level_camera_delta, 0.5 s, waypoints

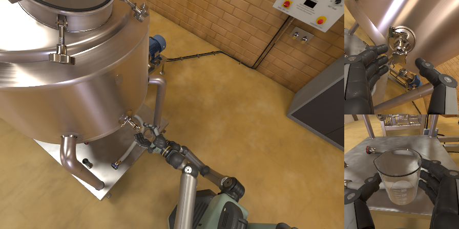R 7 1341 569, -85 24 47, 48 -1 88, 66, tips 0 -45 145, 23 38 147, 0 39 147, -23 37 147. L -34 850 385, -76 6 65, 43 -70 57, 50, tips 0 35 145, 23 -33 147, 0 -33 147, -23 -33 147. Camera 1527, 12 86 50, 99 -14 0

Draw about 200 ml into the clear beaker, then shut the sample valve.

R487404425500460500485t500518498i500489499m500489499r500490499 L492502507505501505491t500495500i500505500m500505500r500505500
